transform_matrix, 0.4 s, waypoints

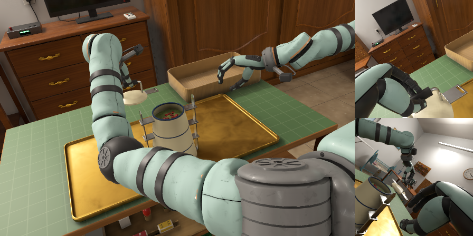R 516 -20 228, 35 46 -82, 63 53 57, 24, tips 13 21 105, 18 57 105, 3 58 105. L 717 201 231, 7 -34 -94, -100 3 -8, 12, tips 13 -25 104, 17 -50 105, 3 -50 105. Camera -50 408 600, 75 -35 -56, -48 -87 -11
right matrix: -0.690 0.634 0.349 0.516 0.716 0.527 0.457 -0.020 0.106 0.566 -0.818 0.228; gripper: 0.024; thumb: 0.013 0.021 0.105; index: 0.018 0.057 0.105; middle: 0.003 0.058 0.105
left matrix: -0.053 -0.996 0.071 0.717 -0.940 0.025 -0.340 0.201 0.337 -0.085 -0.938 0.231; gripper: 0.012; thumb: 0.013 -0.025 0.104; index: 0.017 -0.050 0.105; middle: 0.003 -0.050 0.105

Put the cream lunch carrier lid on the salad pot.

right matrix: -0.690 0.634 0.349 0.516 0.716 0.527 0.457 -0.020 0.106 0.565 -0.818 0.228; thumb: 0.013 0.020 0.105
left matrix: -0.096 -0.994 0.048 0.644 -0.936 0.074 -0.345 0.166 0.339 -0.078 -0.937 0.284; gripper: 0.000; thumb: 0.013 -0.032 0.102; index: 0.018 -0.046 0.104; middle: 0.003 -0.048 0.104
